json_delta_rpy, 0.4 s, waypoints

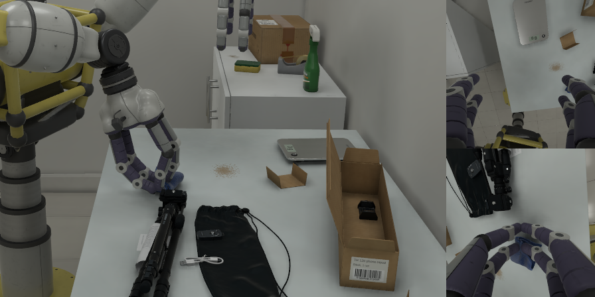R 640 -268 48, 36 8 -93, -90 -22 -37, 0, tips 29 -8 235, 29 11 236, -29 12 236, -29 -15 236. L 648 188 324, 0 0 -100, 30 -95 0, 202, tips 29 117 235, 29 -117 235, -29 -117 235, -29 117 235. Camera 1399 -1693 724, -36 87 -35, 92 39 3

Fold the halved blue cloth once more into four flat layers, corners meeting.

{"right": {"position": {"x": -5.5, "y": 0.4, "z": 1.7}, "rotation": {"roll": 2.0, "pitch": -8.1, "yaw": 0.3}, "thumb": {"thumb_x": 0.0, "thumb_y": 26.2, "thumb_z": -13.4}, "index": {"index_x": 0.0, "index_y": -37.9, "index_z": -20.8}, "middle": {"middle_x": 0.0, "middle_y": -39.0, "middle_z": -21.2}, "ring": {"ring_x": 0.0, "ring_y": 40.6, "ring_z": -21.8}}, "left": {"position": {"x": 0.5, "y": -0.4, "z": -0.5}, "rotation": {"roll": 0.2, "pitch": 0.0, "yaw": 0.0}}}
